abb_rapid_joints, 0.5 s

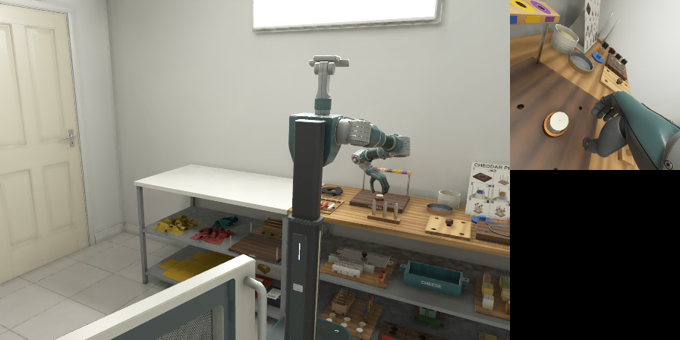R joints 73 25 -100 78 -123 107 -30, 558 -177 898, 0 -8 -100, -6 -99 8, 46, tips 15 16 125, 21 77 126, 4 77 126, -12 78 122, -27 80 109. Torso joints 786. Base. Camera -1619 -612 1523, 84 48 -23, 50 -87 1
MoveAbsJ [73.4,25.4,-99.5,78.4,-123.4,107.3,-30.0], vmax, fine, tool0;
g_MoveTo 46.5;
Set_thumb [14.8,15.8,124.6];
Set_index [21.2,77.3,125.9];
Set_middle [3.8,77.1,125.8];
Set_ring [-12.3,77.6,121.7];
Set_little [-27.3,79.9,109.3];
Set_torso [786.3];
Set_base [0.0,0.0,0.0];

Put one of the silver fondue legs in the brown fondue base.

MoveAbsJ [83.5,31.9,-110.7,92.4,-93.3,107.5,5.8], vmax, fine, tool0;
g_MoveTo 46.0;
Set_thumb [14.9,16.7,124.6];
Set_index [21.2,77.4,125.9];
Set_middle [3.8,77.2,125.8];
Set_ring [-12.3,77.7,121.7];
Set_little [-27.2,80.1,109.3];
Set_torso [782.7];
